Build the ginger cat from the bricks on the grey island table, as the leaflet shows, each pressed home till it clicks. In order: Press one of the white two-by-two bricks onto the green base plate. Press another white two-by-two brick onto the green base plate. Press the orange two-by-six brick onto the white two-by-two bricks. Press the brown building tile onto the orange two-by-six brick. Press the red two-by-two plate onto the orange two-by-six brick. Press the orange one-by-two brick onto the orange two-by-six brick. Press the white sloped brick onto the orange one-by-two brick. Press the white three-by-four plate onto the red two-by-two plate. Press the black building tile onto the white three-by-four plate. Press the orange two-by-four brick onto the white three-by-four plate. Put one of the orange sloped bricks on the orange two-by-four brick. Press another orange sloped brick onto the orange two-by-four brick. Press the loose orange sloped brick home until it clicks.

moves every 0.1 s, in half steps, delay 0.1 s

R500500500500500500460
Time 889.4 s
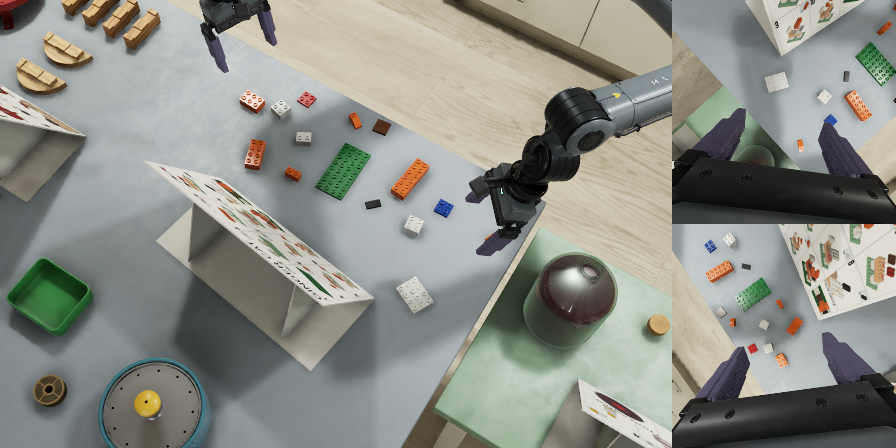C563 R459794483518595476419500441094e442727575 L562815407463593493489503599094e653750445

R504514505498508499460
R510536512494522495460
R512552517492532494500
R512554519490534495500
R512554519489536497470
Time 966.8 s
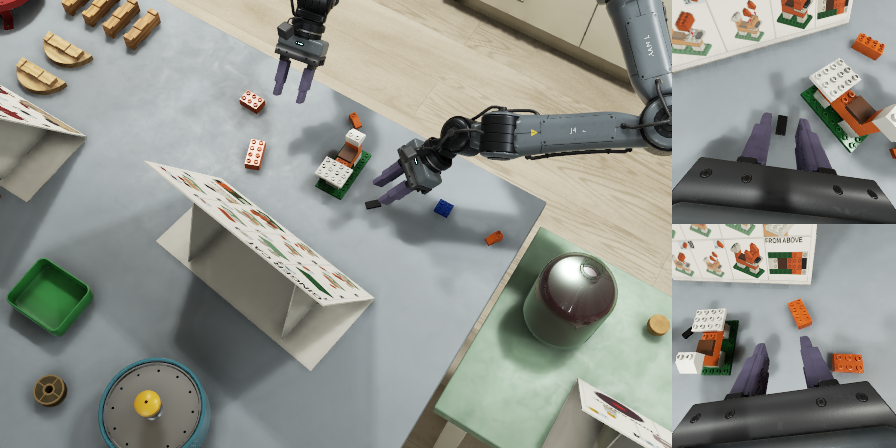C563 R475846497473571435408500539041e540846595 L523860449431570483476500597032e644793446

hold
hold
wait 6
L489512497
L477524494
L475528495
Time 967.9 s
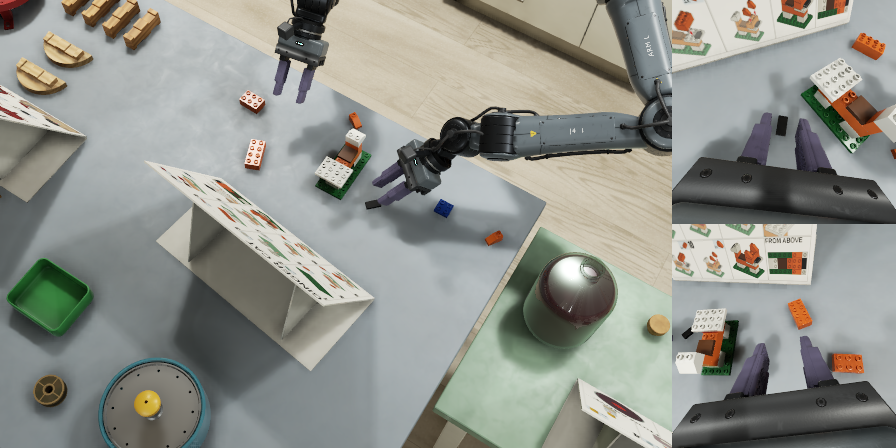C563 R475846497473571435408500539041e540846595 L522862449431570483476500597032e643794446

L480528496
L491526497
L496520499
L500512500
hold
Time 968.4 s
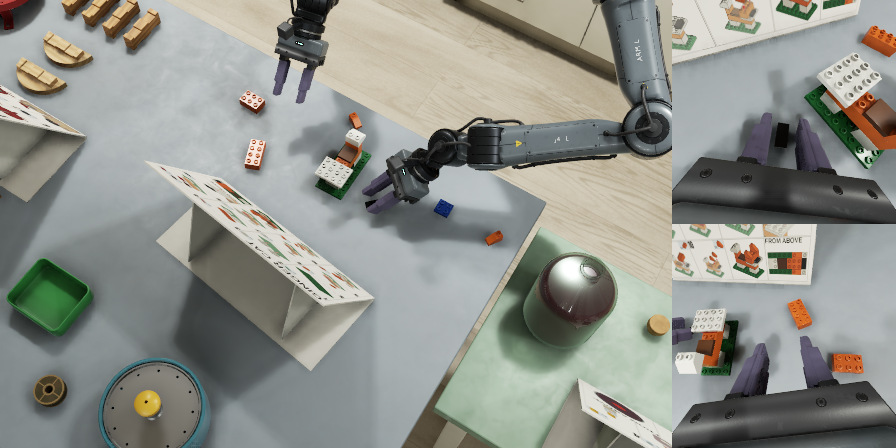C563 R475846497472571435408500539041e540846595 L517869448431570483476500597032e638798447

hold
L500498500500500500468
hold
hold
hold
hold
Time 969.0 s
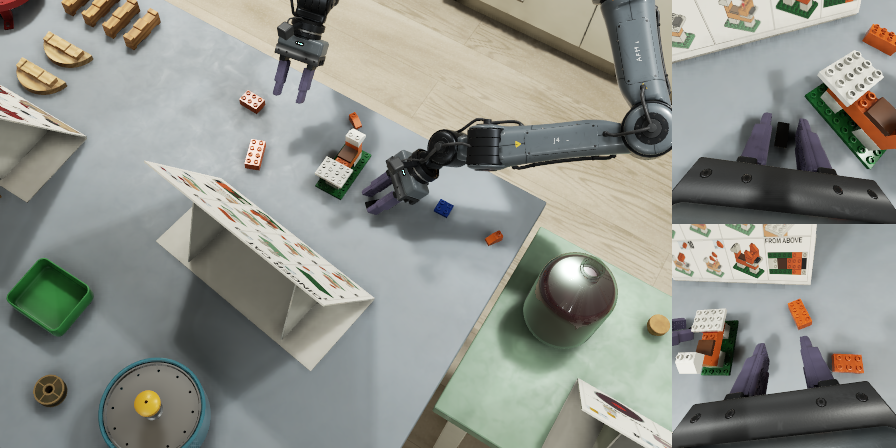C563 R475846497472571435408500539041e540846595 L517869448431570483476500597032e638798447

hold
hold
hold
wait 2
L496478501500508500500
L491454505500516500500
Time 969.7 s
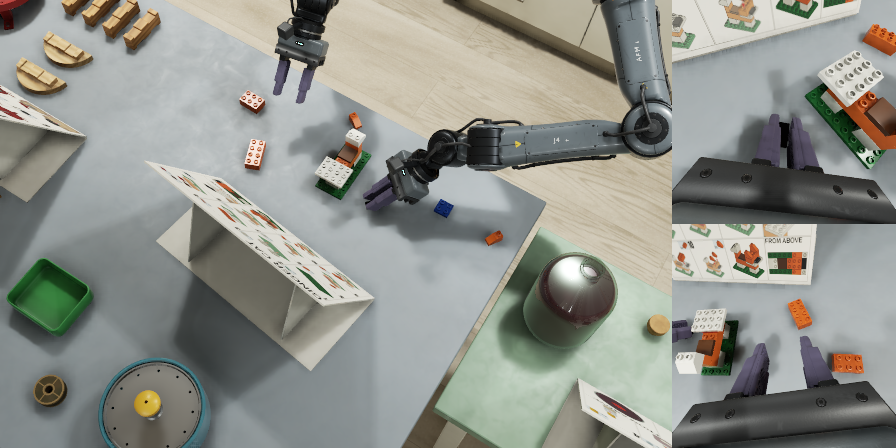C563 R475846497472571435408500539041e540846595 L517869448431570484477500597014e638798447

L485448507501524498500
L480452510501532498500
L477454513500538500500
L475458514500538500500
L471462515500538500500
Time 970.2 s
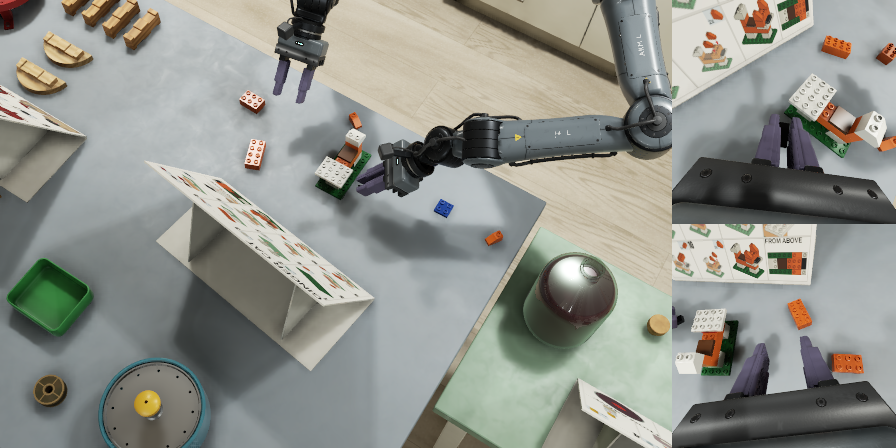C563 R475846497472570435408500539041e540846595 L512855450429571504505500600014e636791443

L465466515500538500500
L459476517500538500500
L456486520500536500500
L454498520502536499500
L455504518500532500500
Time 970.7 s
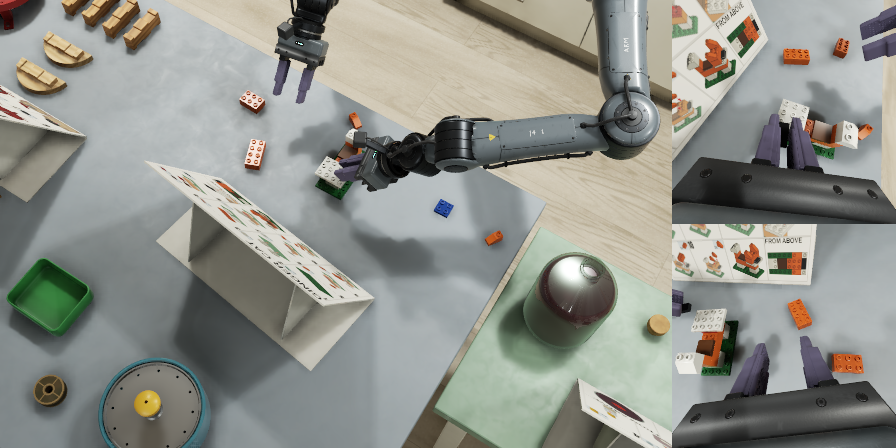C563 R475846497472570435408500539041e540846595 L501848455435571529540500591014e622785440

L466512512500518500500
L481518508500506500500
L492514502
hold
hold
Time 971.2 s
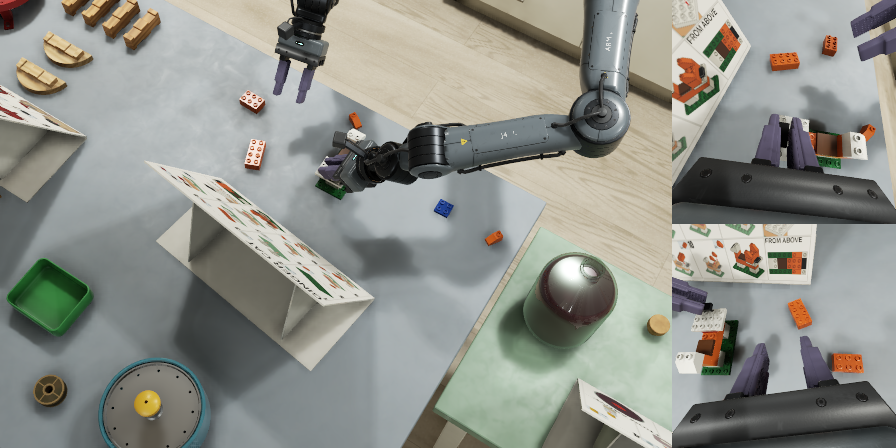C563 R475846497472571435408500539041e540846595 L495851458439571536551500586014e610785441

hold
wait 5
L501504502
L501510502
L499510502
L498508501
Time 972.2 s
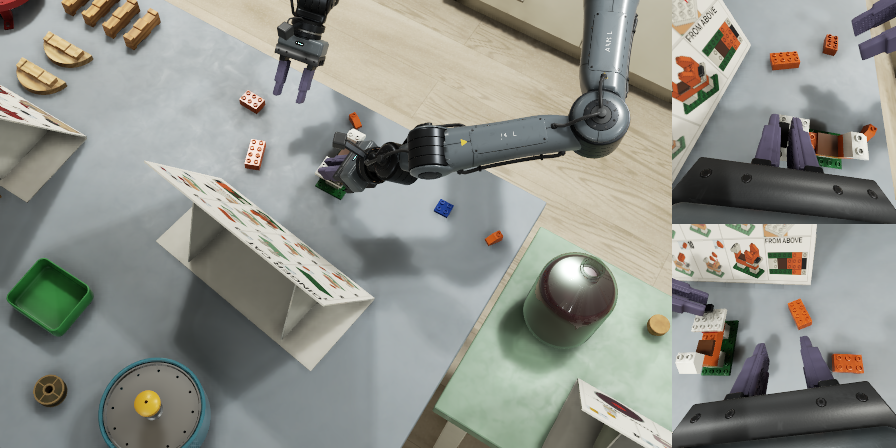C563 R475846497472571435408500539041e540846595 L495852458439571536551500586014e610786441

L500508500
L502508499
L502508499
L502510501
L502510501499500498500
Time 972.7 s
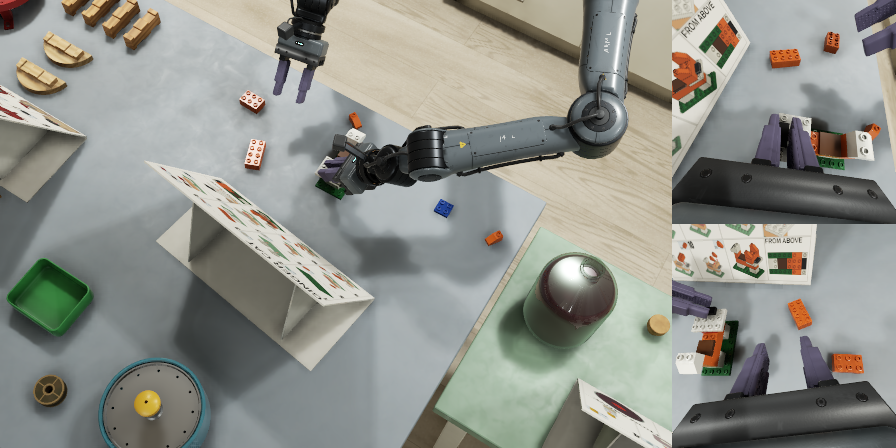C563 R475846497472570435408500539041e540846595 L495854458439570536551500586014e610787441

hold
hold
L502502499
L500500500500500500510
L500498500500500500507
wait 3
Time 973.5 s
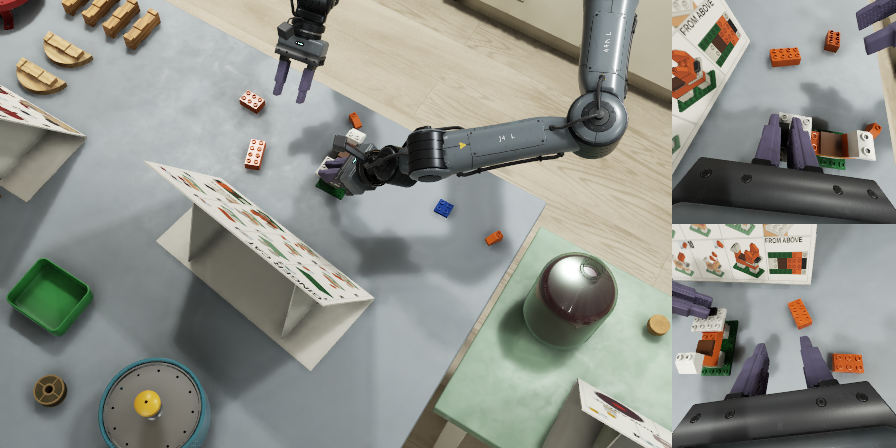C563 R475846497472571435408500539041e540846595 L495854458439570536551500586014e610787441

hold
hold
L500492500
L500484500
hold
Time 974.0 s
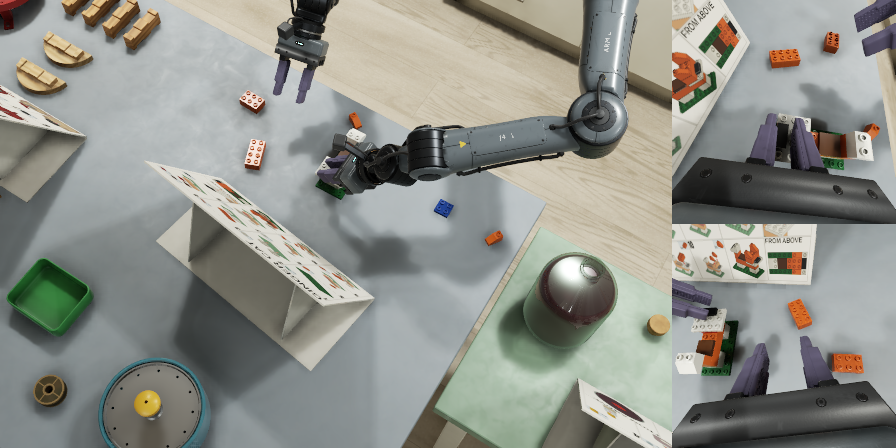C563 R475846497472571435408500539041e540846595 L495853458439570536551500586021e610786441

hold
Re494502487
hold
Re491502486
hold
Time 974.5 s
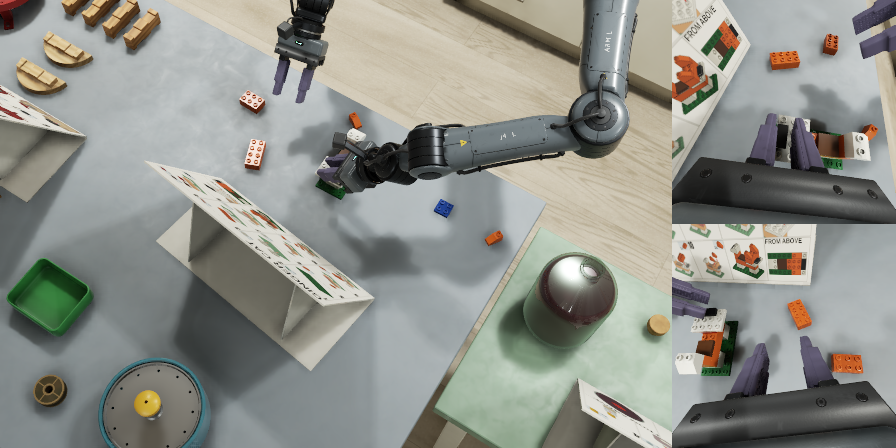C563 R475846497472570435408500539041e539846594 L495852458439570536551500586021e610786441

Re492502488
hold
Re487502485
L500498500
Re487502485
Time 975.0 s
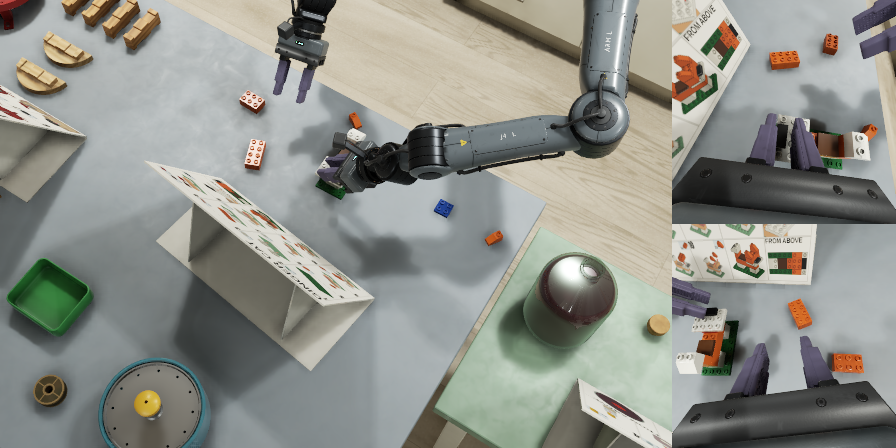C563 R475846497472570435408500539041e535847591 L495852458439571536551500586021e610786441

Re490502480
Re487502485
Re484502488
Re482502489
Re480502489
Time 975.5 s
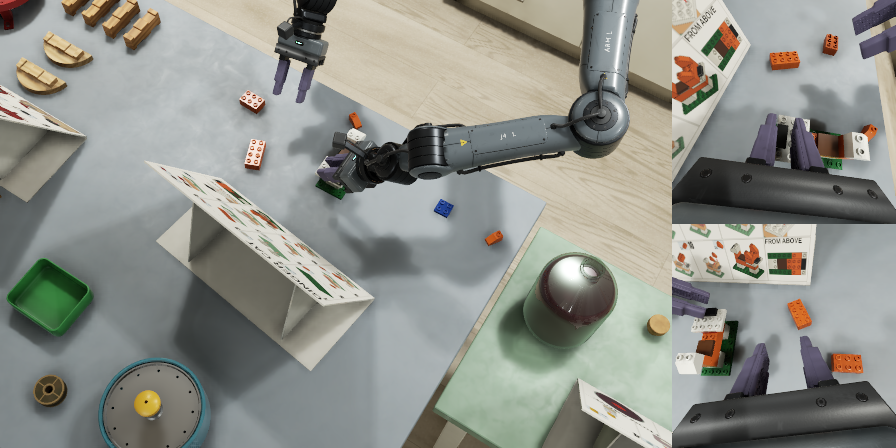C563 R475846497472570435408500539041e531848588 L495852458439570536551500586021e610786441

Re477502492
Re474502496
Re470502499
Re468500504
Re471500509
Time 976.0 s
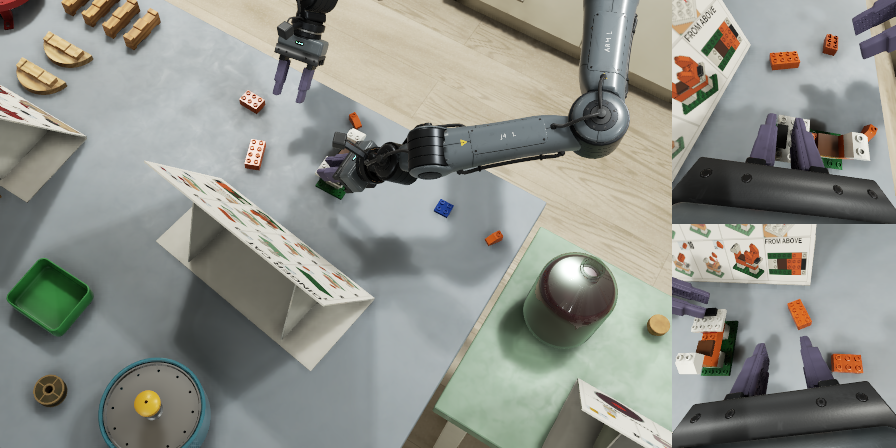C563 R475846497472570435408500539041e523849587 L495852458439570536551500586021e610786441

Re474500512
Re474500512
Re472498513
Re464498517
Re448496522
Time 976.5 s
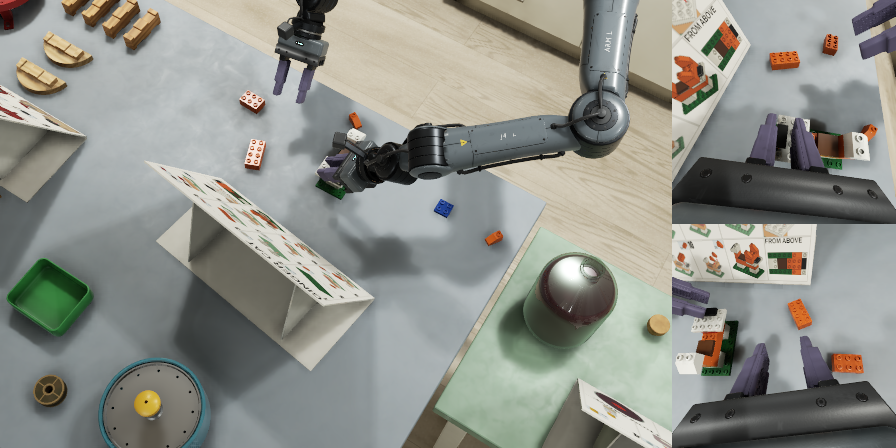C563 R475846497472571435408500539041e516849590 L495852458439570536551500586021e610786441

Re431490527
Re423486528
Re426482525
Re432480525
Re436476524
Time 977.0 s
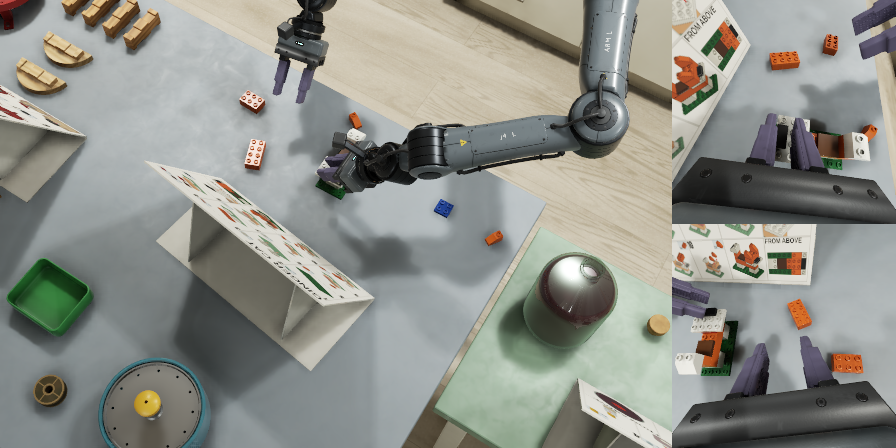C563 R475846497472571435408500539041e497846597 L495852458439570536551500586021e610786441

Re437474521
Re439470519
Re438468517
Re440466514
Re443464513
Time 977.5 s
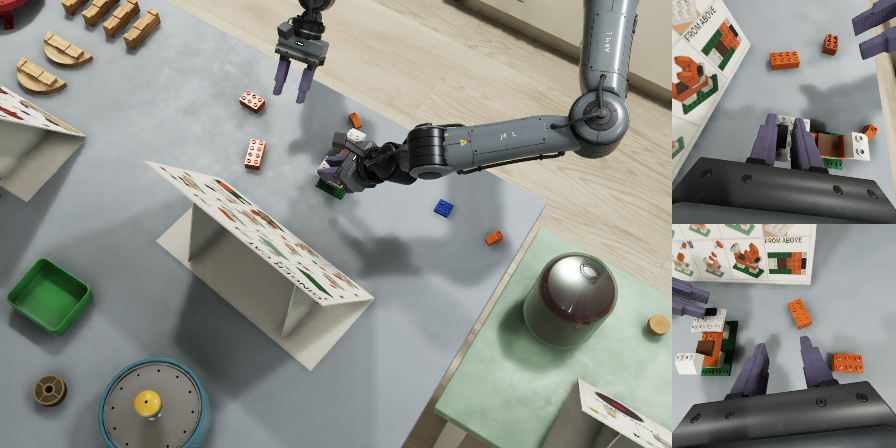C563 R475846497472571435408500539041e480839603 L495852458439570536551500586021e610786441

Re445460511
Re446458508
R502498499500498500500e450458507 L498502501500500500540
R510502505502486499500e461462524 L478500511501494502540
R521506513502474499500e477466542 L453500525501486502540
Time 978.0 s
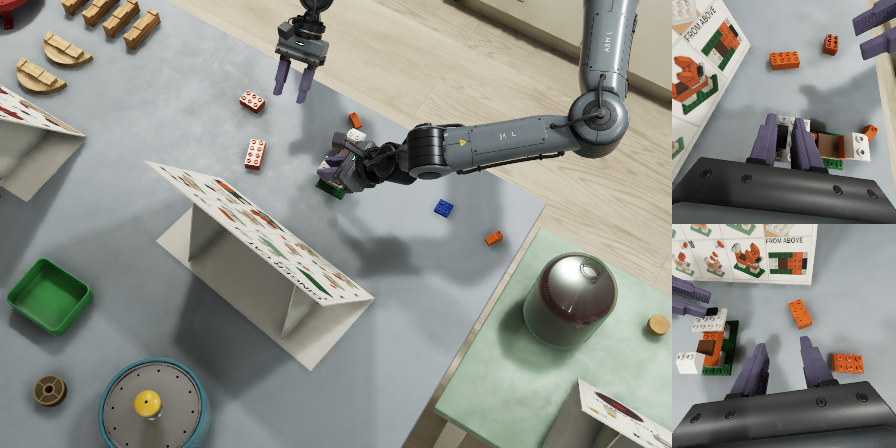C563 R475846497473571434407500537041e464828606 L494852458439570536551500586021e610786441

R526508517502468499500 L433500540503480503540
R527504515502464499500 L416500547501476504540
R529502514501464498500 L414508545501474504537
R528506516501464498500 L417516542502474506500
R528506516502466499500 L430524538501478504500
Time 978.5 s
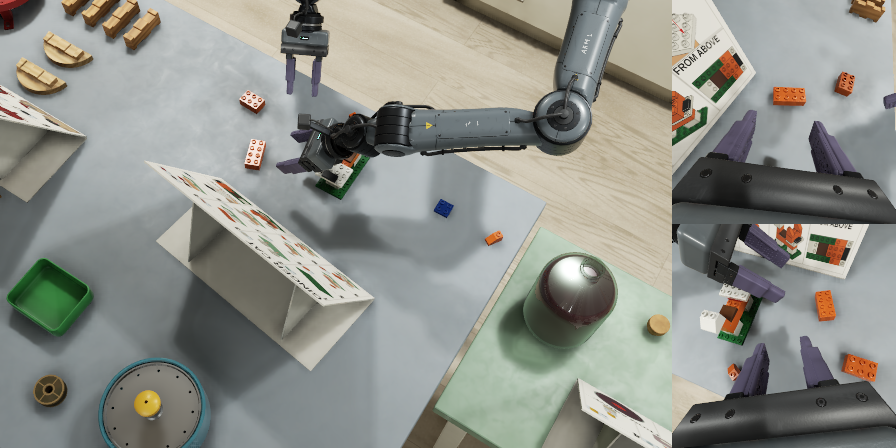C563 R483847501496572431400500506041e460820616 L473853469430568524532500595076e597792446

R528506516502466499500 L443528532499482504500
R527506515502466499500 L455526522499486502500
R526508517502464499500 L466522519501490502500
R529506518502464499500 L480512510501494502500
R529506518502466499500
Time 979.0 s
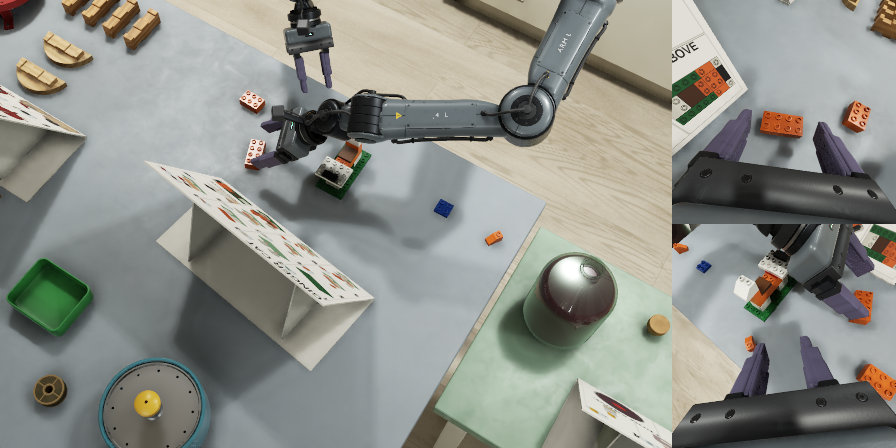C563 R490849506519574435404500473041e457815620 L460860477426566514518500598080e585799454

R528506516500470500500
R526508517501474502500
R517506514502484501500 L500502500
R506500505502494499500
hold
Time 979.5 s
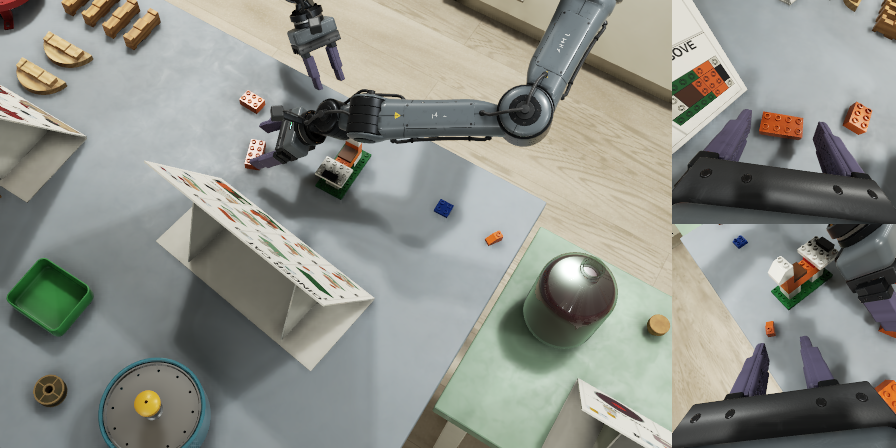C563 R497851510532575442412500452041e455812621 L459860477426566514518500598080e584800455

hold
L489510504
L476522505
R498500501 L475528506
L480528504
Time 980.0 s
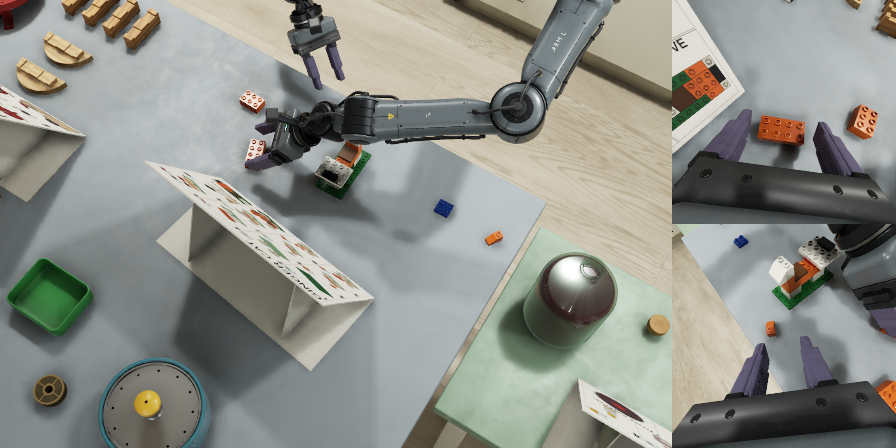C563 R497851510532575442412500452041e455812620 L456863477426566514518500598080e581800457

L488524502
L496520501
L500512500
hold
hold
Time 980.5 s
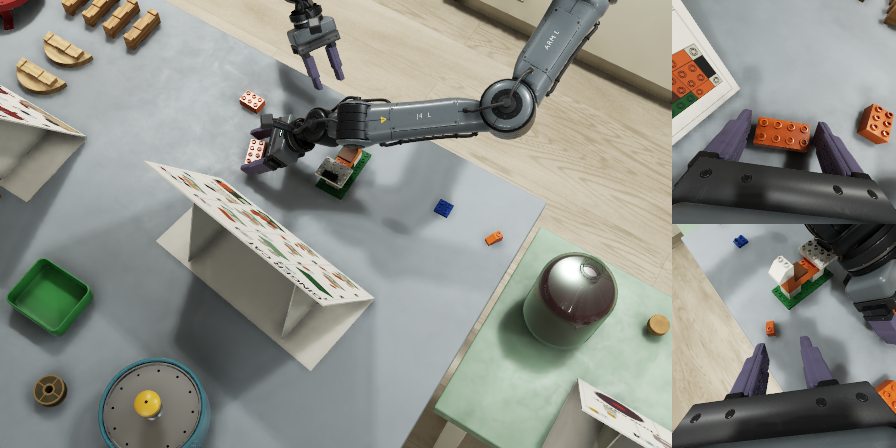C563 R497851510532575442412500452041e455812620 L454869478426566514518500598080e578803460

L500500500500498500472
hold
hold
hold
hold
hold
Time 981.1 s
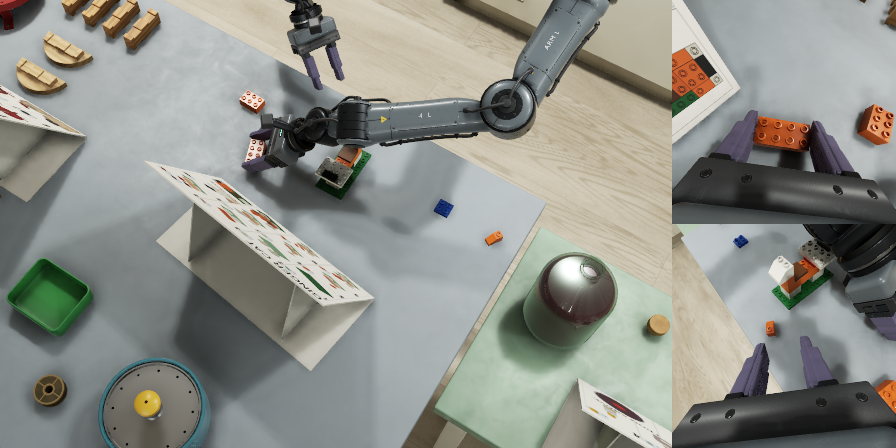C563 R497851510532575442412500452041e455812620 L454869478426566513517500599066e578803461

hold
hold
L505476496500494500500
L512454492500486500500
L521452487500476500500
L529460485500468500500
